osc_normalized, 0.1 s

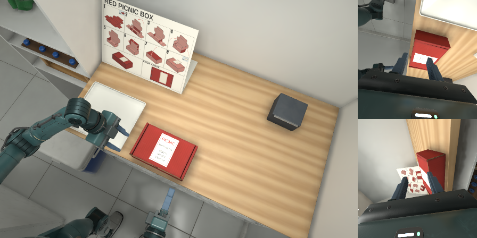R 414 -141 124, 94 25 -25, -24 -4 -97, 50. L 457 103 174, 7 -42 -91, 98 17 0, 50. Base. Camera 409 -180 967, 28 20 -94, 58 -82 0

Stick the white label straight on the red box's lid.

done
